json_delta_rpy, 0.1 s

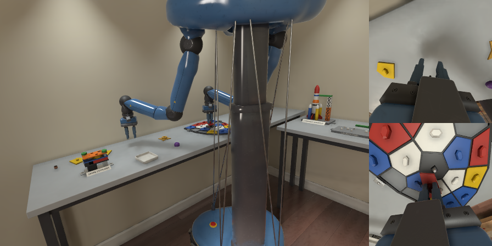R 428 61 65, 0 0 -100, 5 -100 0, 12. L 267 608 66, 0 -1 -100, 0 -100 1, 34. Base. Camera -934 365 445, 96 -8 -26, -10 -99 -8

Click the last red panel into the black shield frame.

{"right": {"position": {"x": -9.0, "y": 12.1, "z": -0.1}, "rotation": {"roll": 0.1, "pitch": 0.1, "yaw": 7.7}, "grip": 0.00}, "left": {"position": {"x": -16.0, "y": 25.9, "z": -0.1}, "rotation": {"roll": -0.1, "pitch": 0.0, "yaw": 2.5}}}
